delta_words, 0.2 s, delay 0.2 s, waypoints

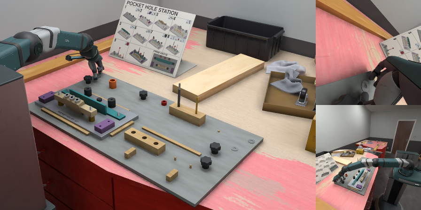R -256 764 1568, 17 98 -2, 13 0 99, 20, tips 17 22 106, 17 71 108, 6 43 74. Base. Camera 779, 1 50 87, 100 -1 0

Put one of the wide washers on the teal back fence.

R down 6 near 1 tipaway 0 open 1t500501500i500500500m500500500 B501500500
